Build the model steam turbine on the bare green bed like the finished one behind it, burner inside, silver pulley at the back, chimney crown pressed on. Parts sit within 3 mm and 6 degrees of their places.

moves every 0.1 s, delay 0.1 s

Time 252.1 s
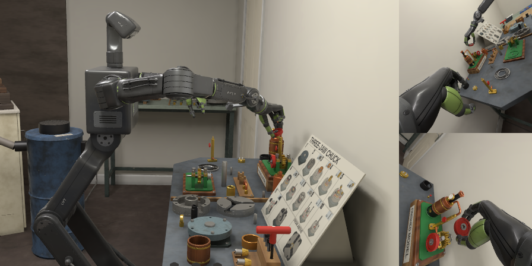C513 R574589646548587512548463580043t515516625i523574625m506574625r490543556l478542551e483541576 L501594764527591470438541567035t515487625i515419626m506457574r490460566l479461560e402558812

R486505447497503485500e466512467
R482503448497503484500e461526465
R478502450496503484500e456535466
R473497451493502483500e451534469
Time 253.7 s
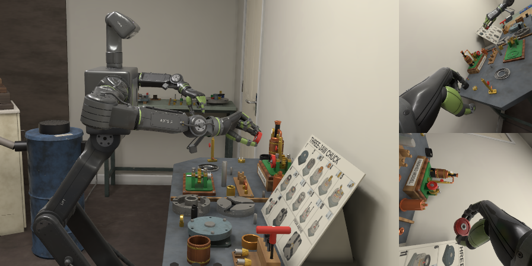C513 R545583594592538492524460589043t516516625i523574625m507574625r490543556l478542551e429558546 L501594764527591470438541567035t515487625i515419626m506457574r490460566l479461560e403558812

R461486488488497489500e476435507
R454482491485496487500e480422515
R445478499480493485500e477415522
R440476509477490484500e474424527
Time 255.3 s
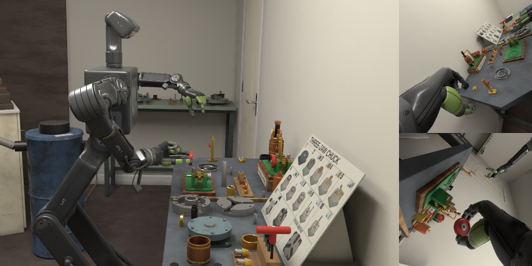C513 R491612619600500501499499600043t516516625i523574625m507574625r490543556l478542551e422552545 L501594764527591470438541567035t515487625i515419626m506457574r490460566l479461560e403558812

R488535522t499514498i500494499
R490529518499499500500
R492521513
R495514509
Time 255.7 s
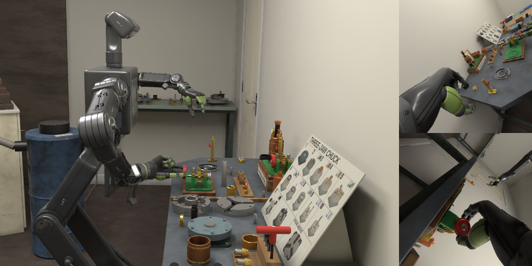C513 R486626628600500502498500600043t515516625i524574625m507574625r490543556l478542551e427571547 L501594764527591470438541567035t515487625i515419626m506457574r490460566l479461560e403558812

R498507505
R499503502
hold
R500499499
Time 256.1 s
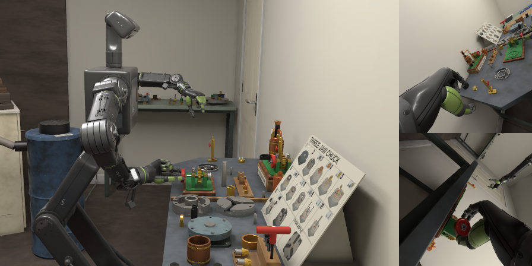C513 R485630630600501502498500600043t515516625i524574625m507574625r490543556l478542551e428577548 L501594764527591470438541567035t515487625i515419626m506457574r490460566l479461560e403558812

hold
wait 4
R501500500
R502500500t501514498m499493498
hold
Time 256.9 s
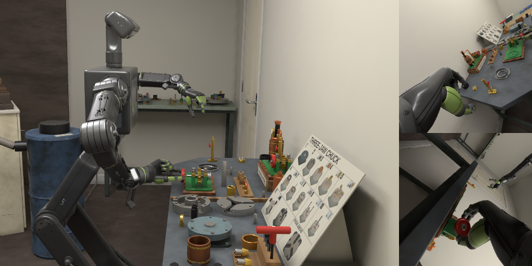C513 R485630630600501502498500600043t515516625i524574625m507574625r490543556l478542551e428576548 L501594764527591470438541567035t515487625i515419626m506457574r490460566l479461560e403558812

hold
hold
R501499499500499499500
R502500498500498498500
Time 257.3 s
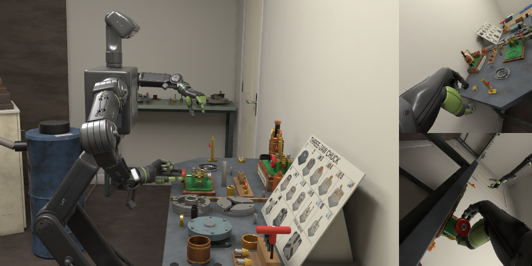C513 R485630630600501502498500600043t516516625i524574625m506574625r490543556l478542551e428577548 L501594764527591470438541567035t515487625i515419626m506457574r490460566l479461560e403558812

R503500498500498498500
R504500499500498498500
R505499499
R505499499
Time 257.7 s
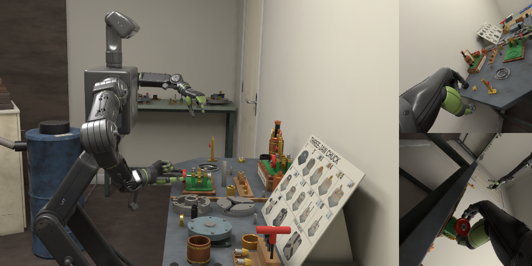C513 R486630629600498505495500600043t516516625i524574625m506574625r490543556l478542551e428576548 L501594764527591470438541567035t515487625i515419626m506457574r490460566l479461560e403558812

R505499499
R505500499
hold
hold
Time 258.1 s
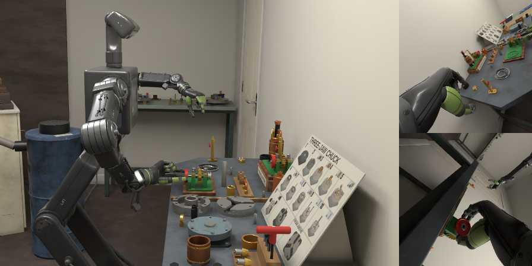C513 R488630629600497505495500600043t516517625i524574625m506574625r490543556l478542551e429577548 L501594764527591470438541567035t515487625i515419626m506457574r490460566l479461560e403558812

hold
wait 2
R503500500t501522496i499489498m500489497r500500501
R506500499t502531492i498484497m500485495
R508499499t502532491i498484496m500484495
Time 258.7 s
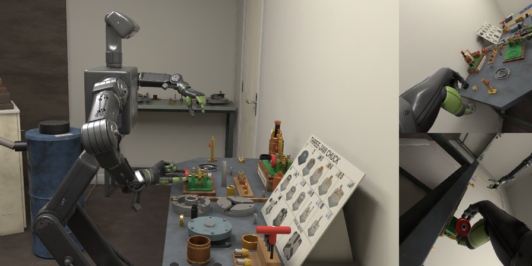C513 R489630629600498505495500600042t515517625i524574625m506574625r490543556l478542551e429577548 L501594764527591470438541567035t515487625i515419626m506457574r490460566l479461560e403558812

R509499499t503533491i498483496m500483495r500500499
R509499499
R508499499m500483494
R506499499
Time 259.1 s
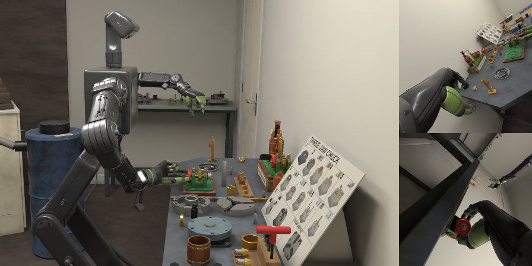C513 R491630629600498505495500600041t515518624i524573625m506574625r490543556l478542551e429577549 L501594764527591470438541567035t515487625i515419626m506457574r490460566l479461560e403558812

hold
hold
hold
hold
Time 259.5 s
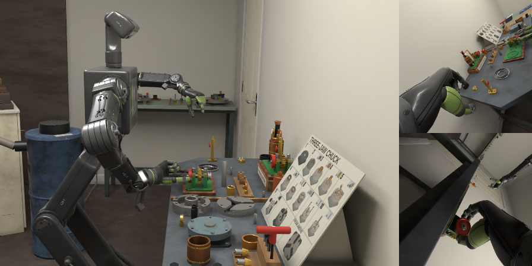C513 R492630629600498505495500600041t515518624i525573625m507574625r490543556l478542551e429577549 L501594764527591470438541567035t515487625i515419626m506457574r490460566l479461560e403558812

hold
R505500499
R507500499
hold
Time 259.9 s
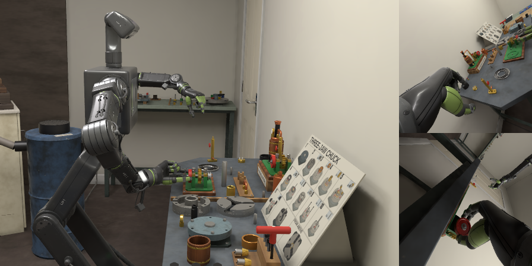C513 R492630629600498505495500600041t515518624i525573625m507574625r490543556l478542551e429577549 L500594764527591470438541567035t515487625i515419626m506457574r490460566l479461560e403558812

hold
hold
hold
hold
R504499499
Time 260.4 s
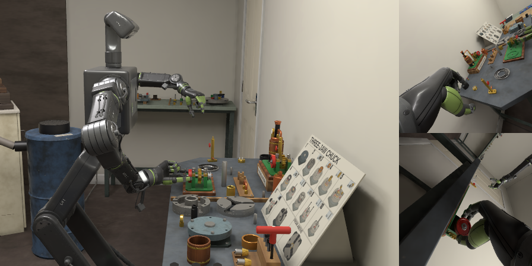C513 R492630629600498505495500600041t515518624i525573625m507574625r490543556l478542551e430577549 L500594764527591470438541567035t515487625i515419626m506457574r490460566l479461560e403558812

R502499499
R500499499t504533491i497483496
R498499499
R498499499
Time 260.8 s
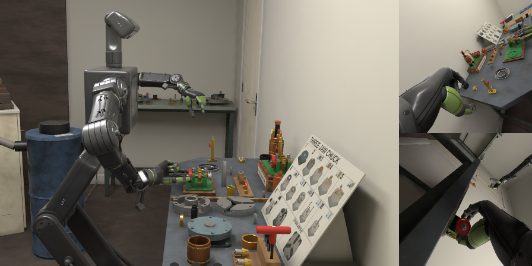C513 R492630629600498505495500600041t516518625i524573625m507574625r490543556l478542551e429577549 L501594764527591470438541567035t515487625i515419626m506457574r490460566l479461560e403558812

R497500499
hold
hold
hold
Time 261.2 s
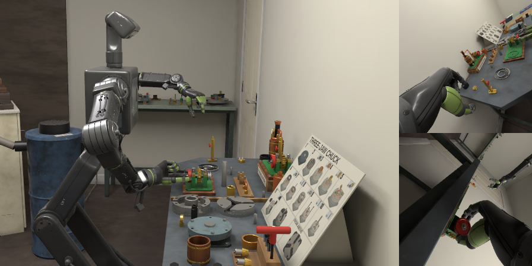C513 R491630629600497505495500600041t516518625i524573625m507574625r490543556l478542551e429577549 L501594764527591470438541567035t515487625i515419626m506457574r490460566l479461560e403558812

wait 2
R500500499
R502500499
R503499499
R503499499
hold
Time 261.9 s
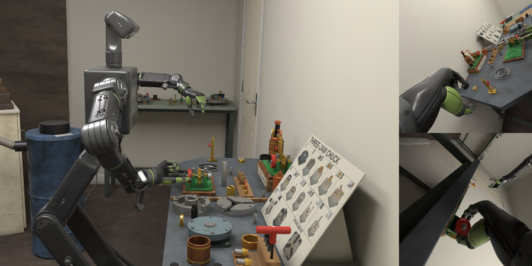C513 R491630629600498505495500600041t516518625i524573625m507574625r490543556l478542551e429577549 L501594764527591470438541567035t515487625i515419626m506457574r490460566l479461560e403558812

R503500499
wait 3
R501500499t501517497i499491498m500491498
Rt501500500i500499500m500499500
Rt500498500i500502500m500502500
R500499499t500496500i500504500m500504500
R494498499t500491500i500510500m500510500r500499502l500499501
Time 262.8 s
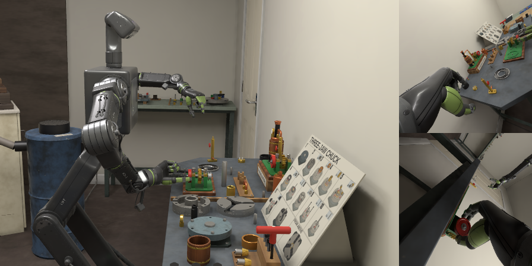C513 R492630629600498505495500600045t516515625i524574626m507575625r490543556l478542551e429577549 L501594764527591470438541567035t515487625i515419626m506457574r490460566l479461560e403558812

R488496499t499492500i499511500m500511500r500497503l501498505
R485496500t499496500i500507500m500506500r500498506l500499503
R486496500i500501500m500501500r500499504l501498505
R490497499t500502500m500498500r500500503l501499504
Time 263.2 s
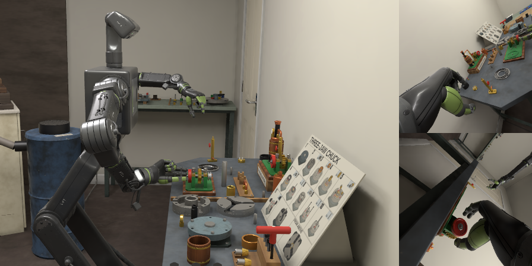C513 R488629629600498505495500600063t516508625i524585626m507586625r490540559l478540555e428576548 L501594764527591470438541567035t515487625i515419626m506457574r490460566l479461560e403558812

R493498499r500500502
Rr500500502l500500502
Rr500500502l500500502
Rr500500502
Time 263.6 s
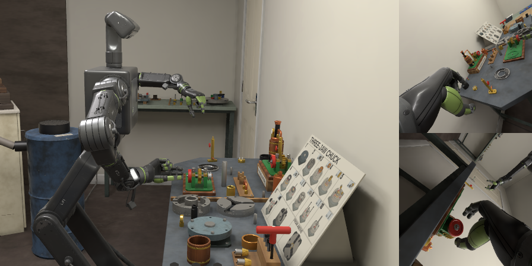C513 R484628629600498505495500600060t515510625i524584626m507584625r490540563l479539558e427574548 L501594764527591470438541567035t515487625i515419626m506457574r490460566l479461560e403558812

Rr500500502
Rr500500502
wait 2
Lt500501500i500499500m500500501
Lt500506501i502493501m499499512
Lt500515501i505484501m499490532
Lt500521499i506482500m499462547
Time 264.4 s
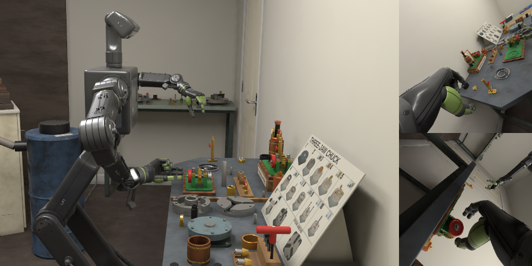C513 R484628629600498505495500600060t515510625i524584626m507584625r490540566l479539560e427574548 L501594764527591470438541567037t515489625i515417626m506457577r490460566l479461560e403558812

Lt501519497i506484498m501441538
Li504491497m501455519
Lm501473502
Lm500488499
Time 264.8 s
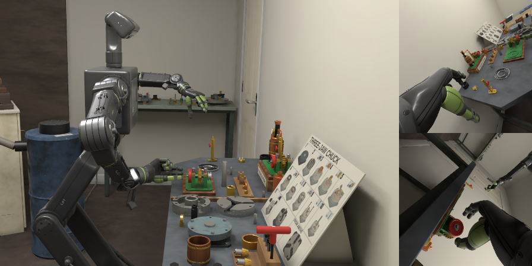C513 R484628629600498505495500600060t515510625i524584626m507584625r490540566l479539560e427574548 L501594764527591470438541567095t515511624i522397625m506406626r490460566l479461560e403558812

Li501499500
Lm500495500
R499496497
R498489492
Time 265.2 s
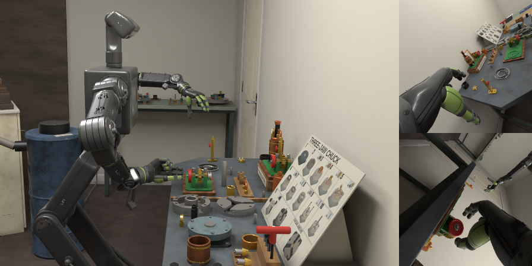C513 R484628629600498505495500600060t515510625i524584626m507584625r490540566l479539560e427574548 L501594764527591470438541567096t516513623i524394624m506394625r490460566l479461560e403558812

R496481485
R495474480
R495472478
R495473478
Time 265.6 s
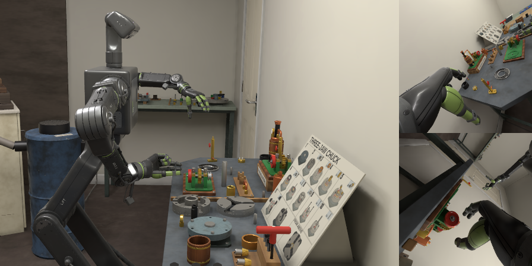C513 R483621623600498505495500600060t515510625i524584626m507584625r490540566l479539560e425564546 L501594764527591470438541567096t516513623i524394624m506394625r490460566l479461560e403558812

R496475481
R496479484500500499500
R497485488
R498490492
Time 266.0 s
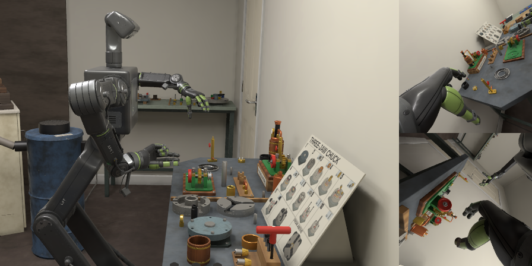C513 R481610615600498505495500600060t515510625i524584626m507584625r490540566l479539560e422547546 L501594764527591470438541567096t516513623i524394624m506394625r490460566l479461560e403558812

R500494495
hold
hold
hold
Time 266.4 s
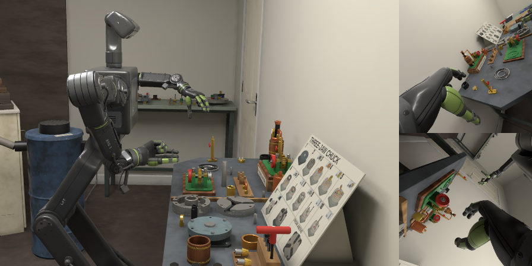C513 R480607613600497505495500600060t515510625i524584626m507584625r490540566l479539560e421543546 L501594764527591470438541567096t516513623i524394624m506394625r490460566l479461560e403558812

hold
R503501499500500501500
R508504497500501503500e497502500
R513507494499501505500e495501500
R518510491499502508500e495500500
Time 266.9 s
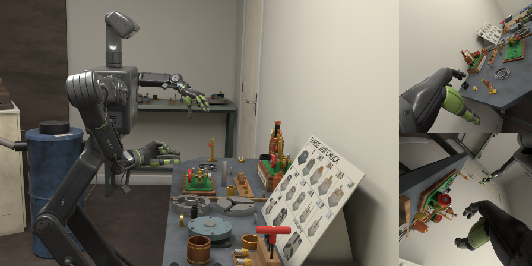C513 R483609612600500505495500600060t515510625i524584626m507584625r490540566l479539560e420543546 L501594764527591470438541567096t516513623i524394624m506394625r490460566l479461560e403558812

R523512488499504510500e496501500
R527512485499505512500e495500500
R530510482500506514500e495501501
R533507479502508516500e495501501
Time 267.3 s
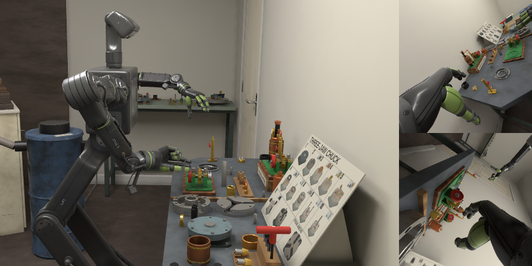C513 R493615607599516499501502600060t515510625i524584626m507584625r490540566l479539560e418544546 L501594764527591470438541567096t516513623i524394624m506394625r490460566l479461560e403558812

R534504477504510517500e494501500
R534499476507512518500e494502500
R532493476510513519500e495503501
R529487477512513519500e494504501
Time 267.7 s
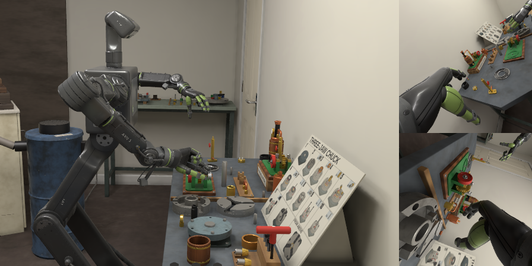C513 R508617596590541487516497599060t515510625i524584626m507584625r490540566l479539560e416544546 L501594764527591470438541567096t516513623i524394624m506394625r490460566l479461560e403558812

R525480480514513519500e492505500
R520473485517513519500e493505500
R515467489519512518500e493505500
R509463494520510517500e493505500
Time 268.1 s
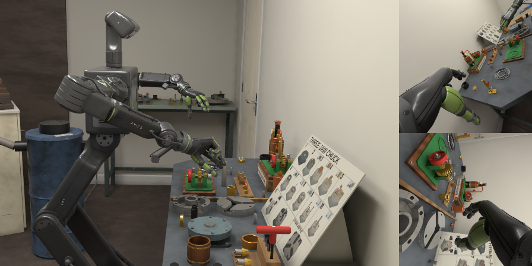C513 R517608589571568483537483591060t515510625i524584626m507584625r490540566l479539560e413546546 L501594764527591470438541567096t516513623i524394624m506394625r490460566l479461560e403558812

R503459500521508517500e494504500
R497456504521506516500e495506500
R492454507520504515500e496507500
R488454509519502513500e495506500
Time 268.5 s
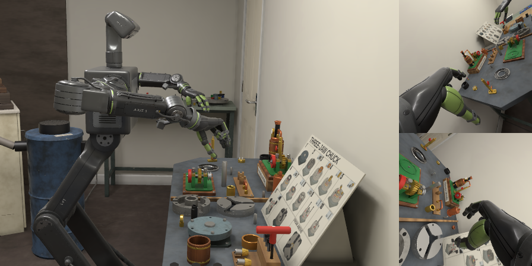C513 R517591590551586500553469579060t515510625i524584626m507584625r490540566l479539560e411549546 L501594764527591470438541567096t516513623i524394624m506394625r490460566l479461560e403558812

R484458510517500512500e496506500
R483461510514499510500e497506500
R483466509512498509500
R484471507510497507500
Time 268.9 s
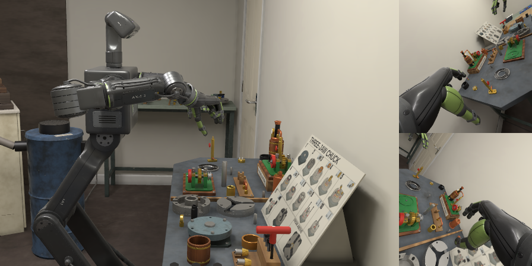C513 R510573594535591521559461571060t515510625i524584626m507584625r490540566l479539560e409551546 L501594764527591470438541567096t516513623i524394624m506394625r490460566l479461560e403558812

R486478505507497506500
R490484504505498504500
R494490502503499502500
hold
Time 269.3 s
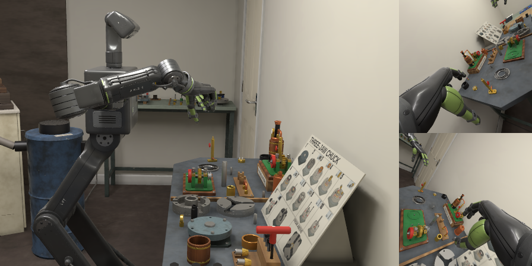C513 R504565597527591531560459569060t515510625i524584626m507584625r490540566l479539560e409552547 L501594764527591470438541567096t516513623i524394624m506394625r490460566l479461560e403558812

hold
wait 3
R500500501
hold
hold
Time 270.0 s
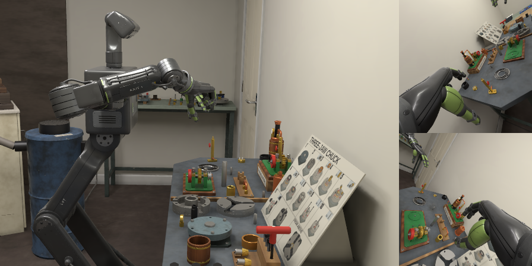C513 R503564597527591531560459569060t515510625i524584626m507584625r490540566l479539560e408552547 L501594764527591470438541567096t516513623i524394624m506394625r490460566l479461560e403558812

hold
R500510500
R500522500e496502501
R501531500e494503501
R501535499
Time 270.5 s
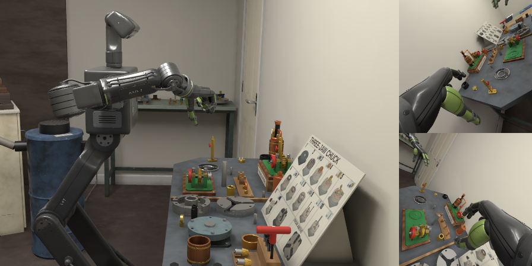C513 R503569597527591531560459569060t515510625i524584626m507584625r490540566l479539560e407552547 L501594764527591470438541567096t516513623i524394624m506394625r490460566l479461560e403558812

R500537499
R500536499
R501532500
R501527500499500500500
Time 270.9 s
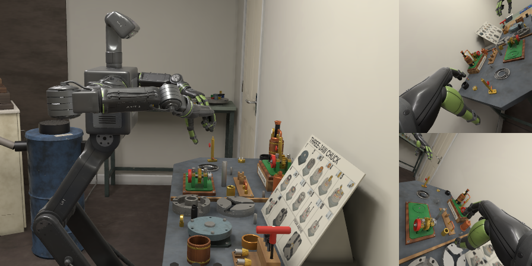C513 R504585597527591531560459569060t515510625i524584626m507584625r490540566l479539560e405552547 L501594764527591470438541567096t516513623i524394624m506394625r490460566l479461560e403558812

R500519500
R500512500
R500505500
R500501500
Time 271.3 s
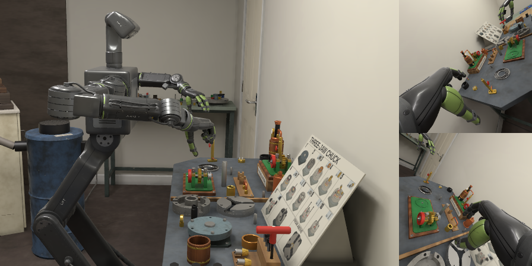C513 R504594597527591530560459569060t515510625i524584626m507584625r490540566l479539560e406552547 L501594764527591470438541567096t516513623i524394624m506394625r490460566l479461560e403558812

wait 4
R500499500
hold
hold
L502488499t499488501i500515501m500512500
L505480496501498501500
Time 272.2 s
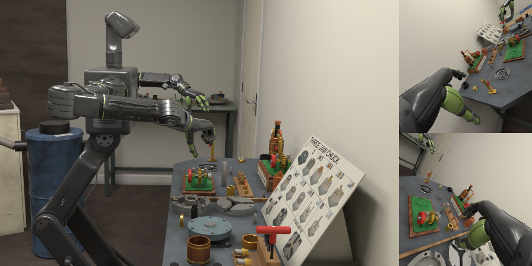C513 R504594597527591530560459569060t515510625i524584626m507584625r490540566l479539560e406552547 L501594764527591470438541567096t516513623i524394624m506394625r490460566l479461560e403558812

L518493488503494504500t500485501i500513500m500512500
L531513479504490507500t500487500i500511500m500512500
L538525475504489507500t500487500i500512500m500512500
L539528474504488507500t500487500i500512500m500512500
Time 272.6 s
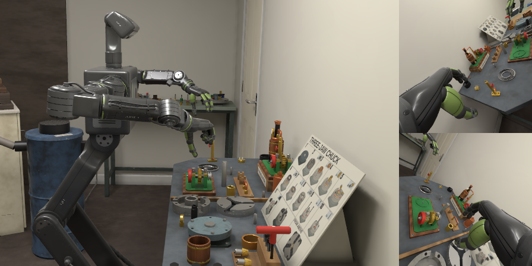C513 R503594597527591530560459569060t515510625i524584626m507584625r490540566l479539560e406552547 L508592759524594475431534563072t515497624i524412625m506408625r490460566l479461560e412556813

R501499500 L538530474505488507500t500495500i500505500m500510500
L537530474505488507500t500497500i500503500m500505500
L537530474505487507500t500497500m500504500
L538530475506487507500t500499500m500501500e559505482
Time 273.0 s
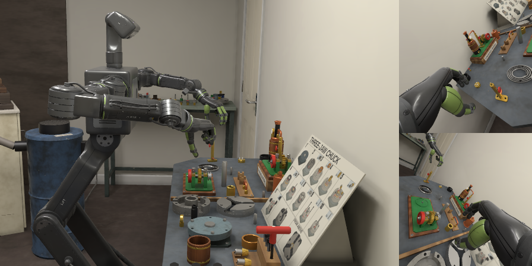C513 R504594597527591530560460569060t515510625i524584626m507584625r490540566l479539560e406552547 L524605749516597485418522552050t515486624i524422625m506421625r490460566l479461560e435557812

L539531475506487507500t500495500i500504500m500503500r500500499l500500499e559506476
L538530475506488507500t500499500i500501500m500501500r499500500l501500500e556509471
L534530477505488507500t500494499i500503499m500503499r500500499l500500499e550511468
L532526479504489506500t500501500i500498500m500499500r500500501l500500501e543509468
